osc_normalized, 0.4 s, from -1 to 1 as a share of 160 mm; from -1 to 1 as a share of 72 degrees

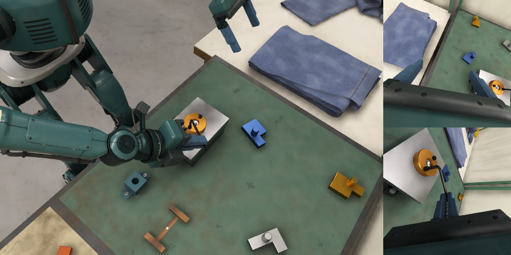R 565 -2 124, 38 79 -49, 22 44 87, 4. L 476 297 197, 64 10 -76, 15 -99 0, 110. Base. Camera 739 -323 746, -29 46 -84, 78 62 7

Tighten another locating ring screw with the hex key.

[-0.021, -0.024, -0.039, 0.004, 0.003, -0.083, 1.00, 0.000, 0.000, 0.000, 0.000, 0.000, 0.000, -1.00, 0.000, 0.000, 0.000]
